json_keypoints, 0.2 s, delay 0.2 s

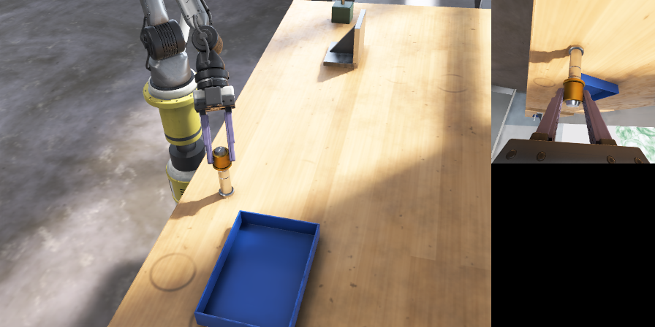R 295 -381 103, 28 -67 -69, 92 38 0, 32. Camera 638 -1101 762, -29 70 -65, 95 30 -9
{"arm": {"points": [261.3, -301.4, 186.0, 270.4, -391.2, 102.8, 318.7, -371.1, 102.8]}}

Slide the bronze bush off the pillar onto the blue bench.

{"arm": {"points": [261.7, -301.5, 233.7, 274.4, -390.0, 150.6, 315.4, -372.9, 150.6]}}
